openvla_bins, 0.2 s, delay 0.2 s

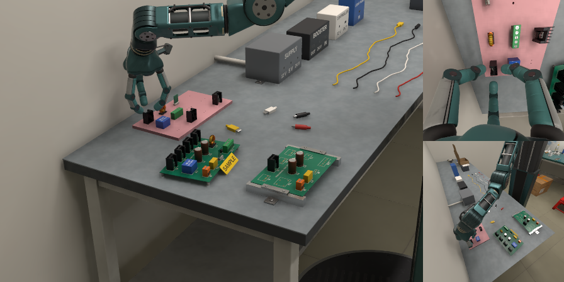R -162 -92 1697, 4 88 47, 37 42 -83, 34, tips 0 -25 152, 22 13 153, -22 13 152. Base. Camera 763, -4 -88 -47

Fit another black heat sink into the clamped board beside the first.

129 134 131 128 128 128 58 128 128 128 128 128 128 128 128 128 128 128 128
